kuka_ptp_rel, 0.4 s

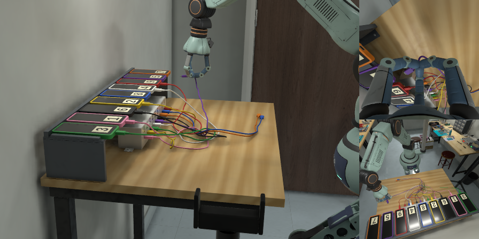R joints 29 33 76 9 57 -158, 522 -285 119, 11 -1 -99, -56 83 -7, 0, tips 0 -7 133, 7 5 133, -6 5 133. Torso joints 198. Base. Camera 321 1302 474, 15 -94 -31, -99 -16 1

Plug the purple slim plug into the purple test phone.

PTP_REL {A1 -0.78, A2 6.14, A3 -10.41, A4 -0.64, A5 4.10, A6 1.65}
GRIP(11.3)
